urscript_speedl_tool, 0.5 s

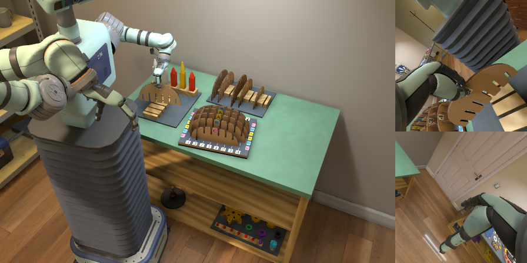R -204 589 696, 0 100 0, 96 0 -28, 81, tips 13 -10 103, 18 89 104, 3 90 105. L -190 1010 1462, -3 99 -10, 26 10 96, 1, tips 13 -34 104, 17 -48 105, 2 -47 106. Base. Camera 1190, 0 67 74, 100 0 0

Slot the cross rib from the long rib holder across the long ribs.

speedl(in_tool([0.000, 0.001, 0.000, 0.00, 0.00, 0.00]), a=5) # right
rq_move(0) # right
set_thumb([0.000, 0.000, 0.000]) # right
set_index([0.000, 0.000, 0.000]) # right
set_middle([0.000, 0.000, 0.000]) # right
speedl(in_tool([-0.131, -0.006, -0.042, -0.01, -0.09, -0.68]), a=5) # left
rq_move(255) # left
set_thumb([0.000, 0.000, 0.000]) # left
set_index([0.000, 0.000, 0.000]) # left
set_middle([0.000, 0.000, 0.000]) # left
set_base([0.000, 0.000, 0.000])
